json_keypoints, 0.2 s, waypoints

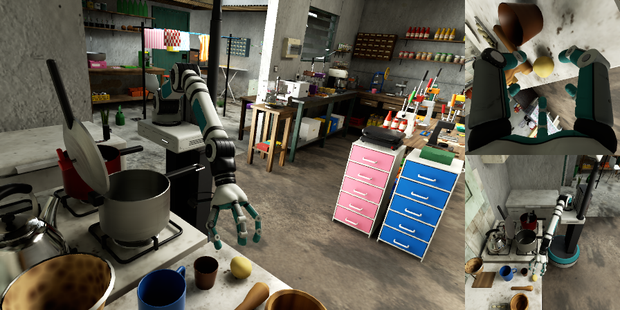R 417 781 71, 31 58 -75, -95 24 -21, 92, tips 0 -54 147, 52 -17 147, 32 44 147, -32 44 147, -51 -17 147. Camera 904 1141 552, -72 -59 -37, -66 75 9
{"arm": {"points": [380.5, 711.2, 161.2, 470.8, 768.0, 82.6, 364.1, 794.5, 59.5], "thumb": [0.0, -53.9, 146.9], "index": [51.6, -16.7, 146.7], "middle": [32.0, 44.3, 146.6], "ring": [-31.6, 43.7, 146.9], "little": [-51.1, -16.6, 146.7]}}

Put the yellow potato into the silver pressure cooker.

{"arm": {"points": [388.9, 728.9, 149.9, 473.6, 784.5, 67.3, 374.7, 808.4, 47.1], "thumb": [0.0, -48.9, 146.9], "index": [46.5, -14.8, 146.7], "middle": [29.0, 40.3, 146.6], "ring": [-28.6, 39.7, 146.9], "little": [-46.1, -14.6, 146.7]}}
